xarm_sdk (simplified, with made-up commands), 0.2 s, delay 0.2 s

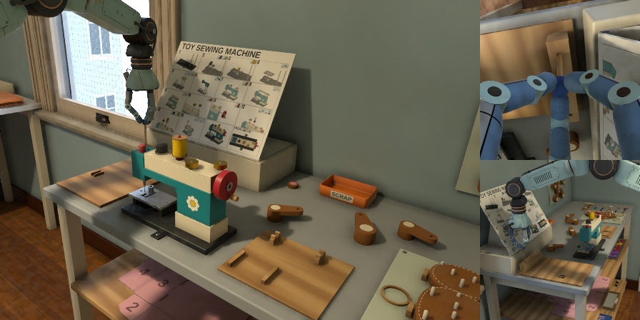R 632 155 126, -1 -2 -100, 77 -63 1, 10, tips 0 -12 146, 11 6 146, -12 7 146. Base. Camera -86 -706 435, 76 53 -37, 59 -81 5
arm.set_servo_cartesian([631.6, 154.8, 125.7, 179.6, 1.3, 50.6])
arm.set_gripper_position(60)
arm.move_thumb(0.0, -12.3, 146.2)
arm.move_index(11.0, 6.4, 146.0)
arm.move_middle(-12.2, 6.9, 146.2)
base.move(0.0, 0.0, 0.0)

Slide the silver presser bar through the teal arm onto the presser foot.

arm.set_servo_cartesian([631.6, 154.8, 130.6, 179.6, 1.3, 50.6])
arm.set_gripper_position(0)
arm.move_thumb(0.0, -2.9, 141.4)
arm.move_index(-0.2, -0.2, 139.3)
arm.move_middle(-0.5, 0.6, 139.4)
base.move(0.0, 0.1, 0.0)
